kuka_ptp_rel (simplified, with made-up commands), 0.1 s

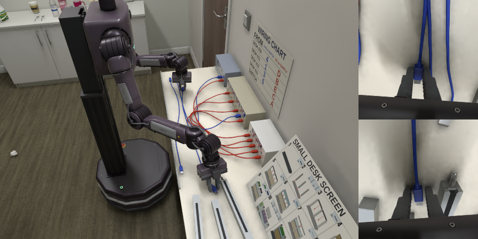R joints 8 17 40 80 11 -85 25, 398 -628 764, 5 -25 -97, 98 22 0, 23. L joints -1 7 -28 107 -29 -109 134, 383 103 769, 6 26 -96, -98 20 0, 14. Torso joints 716. Base. Camera 205 -1257 1699, 8 75 -65, 99 -14 -4

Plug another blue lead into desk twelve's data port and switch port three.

R: GRIP(0.0)
L: GRIP(0.0)
